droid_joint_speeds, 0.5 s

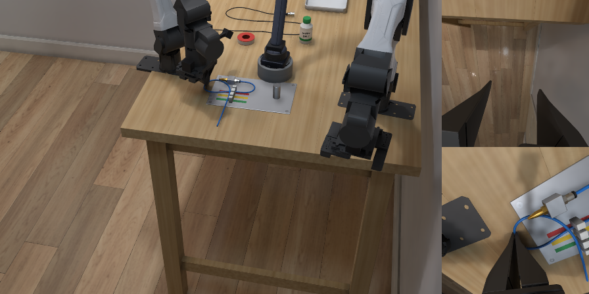R joints 54 -23 148 55 90 66, 108 -168 812, 1 0 -100, 21 98 0, 2. L joints 0 27 72 83 88 -2, 398 296 917, -4 -3 -100, 4 100 -3, 75. Camera 1409 378 1809, -70 -27 -66, -34 94 -3

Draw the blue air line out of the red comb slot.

[-0.20, -0.01, -0.11, 0.16, -0.01, 0.13, 1.00, 0.00, 0.00, 0.00, 0.00, 0.00, 0.00, 0.00]
